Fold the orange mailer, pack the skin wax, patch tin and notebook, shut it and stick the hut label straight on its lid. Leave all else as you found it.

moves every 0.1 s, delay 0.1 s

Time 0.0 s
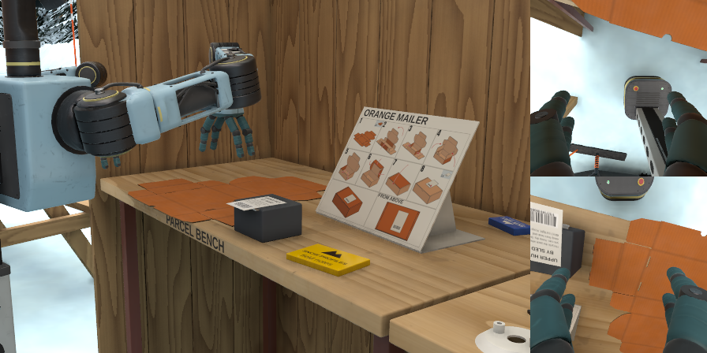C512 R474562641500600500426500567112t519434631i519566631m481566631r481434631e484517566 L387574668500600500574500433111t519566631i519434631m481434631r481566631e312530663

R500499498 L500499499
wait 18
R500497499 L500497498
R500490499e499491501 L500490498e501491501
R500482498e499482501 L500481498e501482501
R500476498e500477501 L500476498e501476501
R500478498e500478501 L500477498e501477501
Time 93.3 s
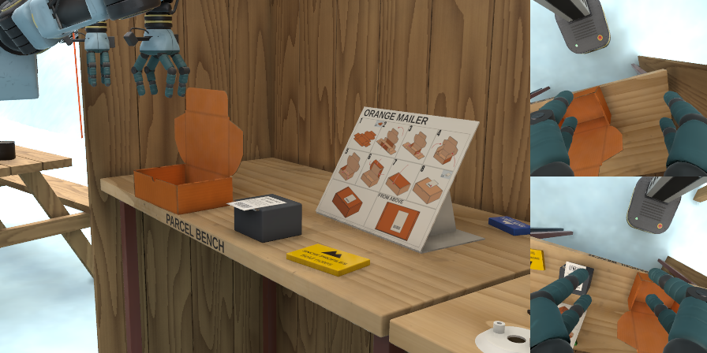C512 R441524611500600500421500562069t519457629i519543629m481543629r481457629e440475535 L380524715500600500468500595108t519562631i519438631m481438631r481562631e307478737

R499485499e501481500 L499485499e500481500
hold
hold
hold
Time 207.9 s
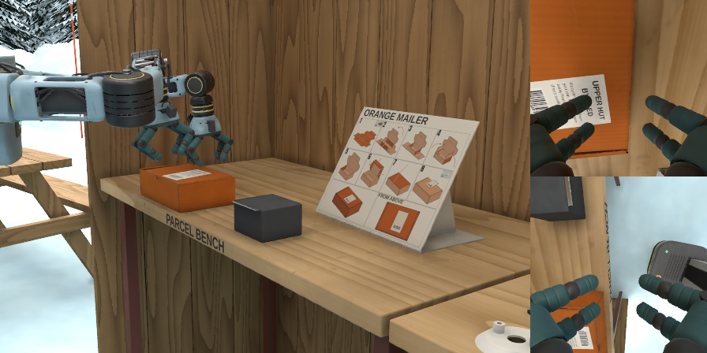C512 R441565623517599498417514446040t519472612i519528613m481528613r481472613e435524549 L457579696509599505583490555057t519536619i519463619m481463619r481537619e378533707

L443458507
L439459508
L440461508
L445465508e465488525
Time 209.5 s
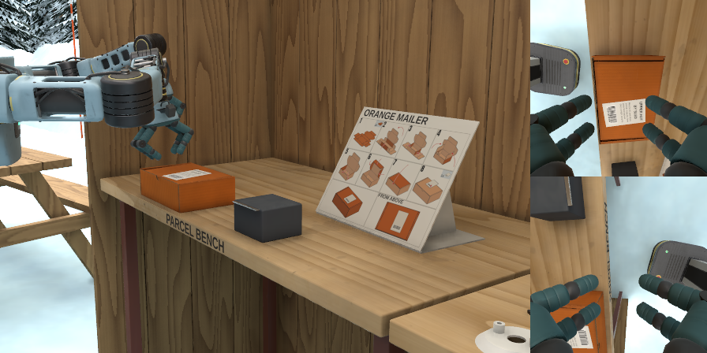C512 R441565623517598498417514446040t519472612i519528613m481528613r481472613e435524549 L425556700509599505583490555057t519536619i519463619m481463619r481537619e354524728

hold
hold
hold
hold
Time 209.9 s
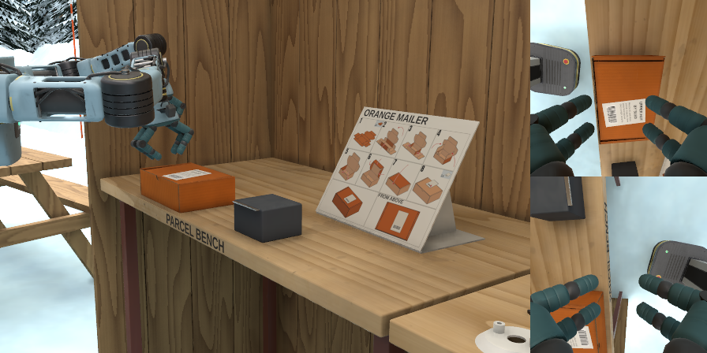C512 R441565623517598498417514446040t519472612i519528613m481528613r481472613e435524549 L425556700509599505583490555057t519536619i519463619m481463619r481537619e354524728

done
